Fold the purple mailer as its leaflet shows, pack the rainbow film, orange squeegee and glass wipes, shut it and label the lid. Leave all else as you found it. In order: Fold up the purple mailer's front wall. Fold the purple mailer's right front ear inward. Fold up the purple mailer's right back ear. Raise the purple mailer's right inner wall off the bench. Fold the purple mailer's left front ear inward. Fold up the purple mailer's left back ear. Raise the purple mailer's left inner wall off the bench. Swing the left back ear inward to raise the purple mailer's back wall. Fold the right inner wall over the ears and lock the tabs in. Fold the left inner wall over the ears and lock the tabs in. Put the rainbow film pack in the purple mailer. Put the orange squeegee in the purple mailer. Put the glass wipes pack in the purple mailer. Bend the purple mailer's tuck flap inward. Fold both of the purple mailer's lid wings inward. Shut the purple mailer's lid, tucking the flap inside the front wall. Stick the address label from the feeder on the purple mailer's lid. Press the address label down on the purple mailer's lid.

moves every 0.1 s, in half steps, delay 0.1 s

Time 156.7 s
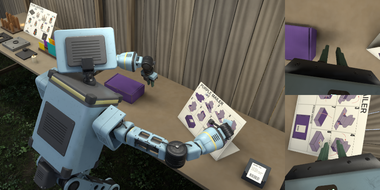C539 R639787520535562570527421556026e553751445 L533794631517597520576500435024e445746628

B494462481
B494463482
B494464482
B494466483
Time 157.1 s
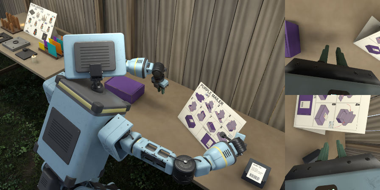C539 R650787495539562568530421554026e560751424 L550794612518597519572501430024e462746614

B494468484
B495469485
B496472486
B496475487
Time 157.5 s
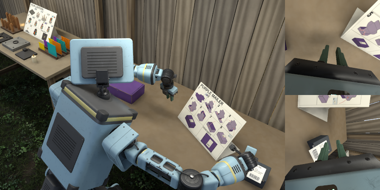C539 R658787473542562566533421553026e564751406 L563794594519597518568501427024e476746601

B497478489
B497482491
B498486493
L499500503 B498489495
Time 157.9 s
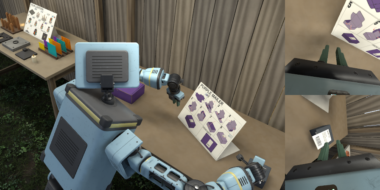C539 R662787458544562565534421551026e567751394 L572794583519597518566501425024e486746591

B499493496
hold
hold
hold
